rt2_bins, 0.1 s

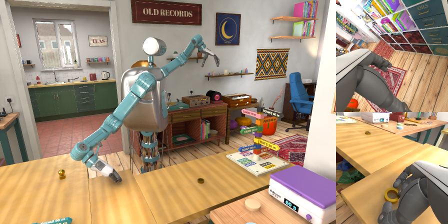R -41 -572 0, 34 42 -84, 78 -63 0, 22, tips 16 21 106, 16 73 108, 6 44 74. L 468 229 495, 0 0 -100, -100 0 0, 96, tips 15 12 123, 21 -106 124, 4 -106 125. Base. Camera 318 -1387 559, -12 96 -26, 99 11 -3

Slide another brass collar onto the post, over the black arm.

0 128 128 128 128 128 128 206 128 128 128 128 126 128 128 128 128 128 128 128 128 128 128 0 128 128 128 128 128 128 128 128 128 128 128 128
